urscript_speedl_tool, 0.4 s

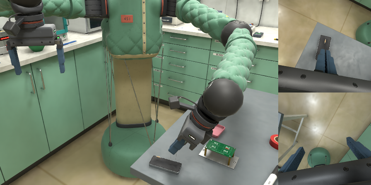R -281 250 641, 0 100 0, -100 0 -10, 110. L 94 444 530, -46 87 19, 39 0 92, 2. Camera 518, 0 45 89, 100 1 0

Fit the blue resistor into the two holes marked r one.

speedl(in_tool([0.000, 0.000, 0.000, 0.00, 0.00, 0.00]), a=5) # right
rq_move(0) # right
speedl(in_tool([0.008, -0.001, -0.015, 0.00, 0.00, 0.00]), a=5) # left
rq_move(248) # left
